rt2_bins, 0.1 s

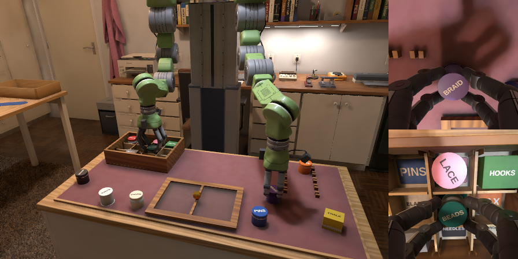R 444 -125 882, -1 0 -100, 1 100 0, 29, tips 19 -23 146, 18 22 147, -18 22 146, -18 -22 146. L 594 354 869, 0 1 -100, 100 -1 0, 20, tips 19 18 146, 18 -18 146, -18 -18 146, -18 18 146. Base. Camera 1302 341 1374, -87 -29 -40, -30 95 -3

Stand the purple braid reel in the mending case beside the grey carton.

0 128 128 128 128 128 128 191 128 128 128 128 128 128 128 128 128 128 128 128 128 128 128 128 128 128 245 128 128 128 128 128 128 128 128 128 128 128 128 128 128 128
